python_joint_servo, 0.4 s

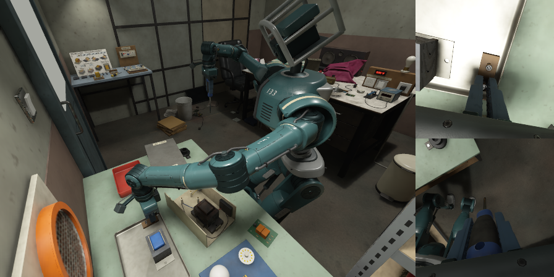R joints 120 60 -95 117 -67 102 -143, 369 -249 297, 0 1 -100, 36 -93 -1, 32. L joints 88 41 -110 62 -82 71 55, 567 347 30, -1 1 -100, 58 -82 -2, 7. Torso joints 375. Base. Camera 321 762 662, 6 -83 -56, -100 -5 -3
right.servo_j([2.089, 1.050, -1.650, 2.034, -1.168, 1.778, -2.492])
right.gripper.move(0.032)
left.servo_j([1.534, 0.721, -1.915, 1.079, -1.424, 1.248, 0.954])
left.gripper.move(0.007)
torso.move(0.375)
base.move(0.000, 0.000, 0.000)

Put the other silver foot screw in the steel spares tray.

right.gripper.move(0.000)
left.servo_j([1.528, 0.719, -1.915, 1.076, -1.425, 1.241, 0.953])
left.gripper.move(0.001)
